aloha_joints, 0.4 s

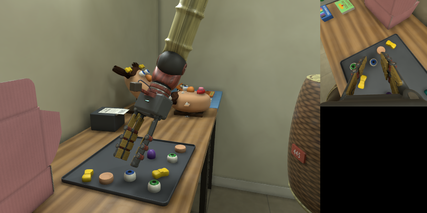R joints 14 27 49 85 90 29 35, 633 -9 73, 39 40 -83, 72 -69 1, 48. Torso joints 388. Camera 533 557 360, 3 -97 -26, -100 -4 0
[0.240, 0.475, 0.848, 1.485, 1.578, 0.505, 0.603, 0.36, 0.388]

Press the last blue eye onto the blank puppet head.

[0.243, 0.521, 0.891, 1.426, 1.628, 0.507, 0.543, 0.36, 0.388]
